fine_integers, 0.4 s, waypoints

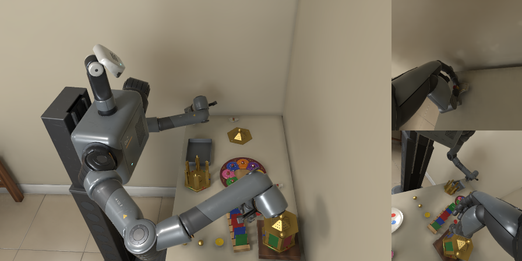R 561 -190 1085, 0 0 -100, -50 87 0, 21, tips 17 28 124, 25 66 125, 6 65 124, -13 40 66. L 201 585 789, -1 0 -100, 71 -70 -1, 0, tips 17 -36 106, 25 -58 108, 6 -44 65, -13 -40 58. Base. Camera 590 -847 2050, -19 72 -67, 98 20 -6
56146,-18975,108540,-8039,30339,31,2108,1707,2786,12377,2524,6592,12454,560,6496,12420,-1310,4020,6644,20118,58519,78897,-28975,-12086,133,0,1673,-3588,10639,2500,-5836,10816,560,-4409,6541,-1330,-4039,5830,0,0,0

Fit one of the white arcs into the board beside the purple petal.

56152,-18986,108549,-8039,30339,30,2145,1689,2742,12351,2532,6575,12450,560,6491,12423,-1326,4018,6654,24174,54671,85330,-30188,-8561,70,0,1903,-4609,10196,2394,-4696,10169,560,-4515,6284,-1329,-4136,5759,-1,0,2
